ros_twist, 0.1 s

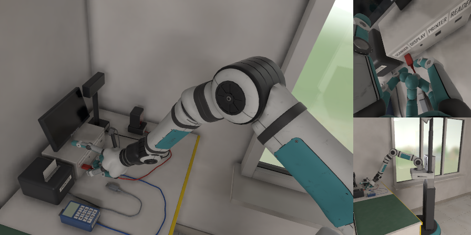R 793 -2 49, 69 31 -65, -60 -27 -76, 85, tips 0 -114 131, 17 -5 147, -9 -13 115, 13 -18 89, -17 -5 147. Base. Camera 267 346 762, 44 -67 -60, -77 -62 13

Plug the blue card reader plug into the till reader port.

twist: {linear: {x: -0.040, y: -0.029, z: 0.116}, angular: {x: 0.00, y: 0.00, z: 0.00}}
gripper: {position: 0.087}
thumb: {thumb_x: 0.000, thumb_y: 0.000, thumb_z: 0.000}
index: {index_x: 0.000, index_y: 0.000, index_z: 0.000}
middle: {middle_x: 0.000, middle_y: 0.000, middle_z: 0.000}
ring: {ring_x: 0.000, ring_y: 0.000, ring_z: 0.000}
little: {little_x: 0.000, little_y: 0.000, little_z: 0.000}
cmd_vel: {linear: {x: 0.000, y: 0.000}, angular: {z: 0.00}}
